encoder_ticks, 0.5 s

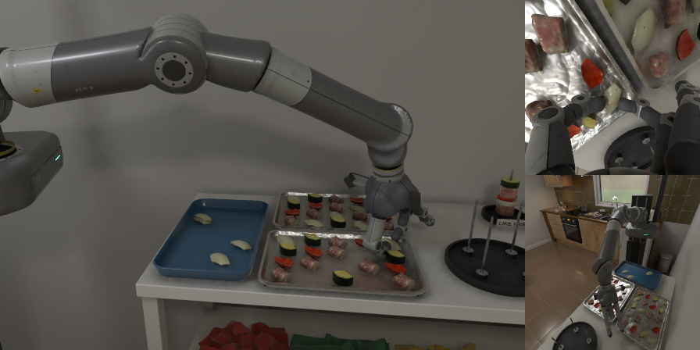R joints 15 74 24 46 -33 61 -53, 855 -38 16, 19 14 -97, 79 56 24, 18, tips 0 -23 158, 30 109 169, 0 19 160, -30 112 168. Torso joints 850. Base. Camera 456 -827 491, 14 93 -35, 99 -15 -1
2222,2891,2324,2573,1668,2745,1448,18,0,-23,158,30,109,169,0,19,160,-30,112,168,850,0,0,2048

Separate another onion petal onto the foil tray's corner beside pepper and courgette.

2222,2890,2324,2572,1668,2747,1448,25,0,-26,158,30,110,169,0,23,160,-30,113,167,850,0,0,2048
